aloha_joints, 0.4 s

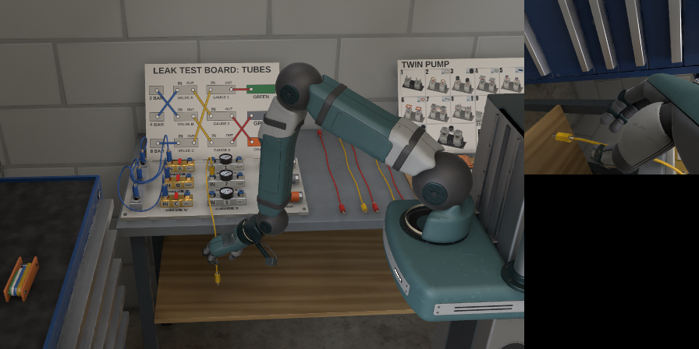R joints 32 61 116 -45 -48, 495 -286 744, 4 -55 -83, 100 8 -1, 26, tips 15 26 124, 24 67 125, 7 67 125. Torso joints 661. Base. Camera 478 1038 1797, -5 -85 -52, -100 6 0
[0.553, 1.056, 2.031, -0.781, -0.841, 0.27, 0.015, 0.026, 0.124, 0.024, 0.067, 0.125, 0.007, 0.067, 0.125, 0.661, 0.000, 0.000, 0.000]

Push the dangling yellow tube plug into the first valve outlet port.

[0.555, 1.241, 1.843, -0.780, -0.873, 0.28, 0.015, 0.026, 0.124, 0.024, 0.067, 0.125, 0.007, 0.068, 0.125, 0.661, 0.000, 0.000, 0.000]
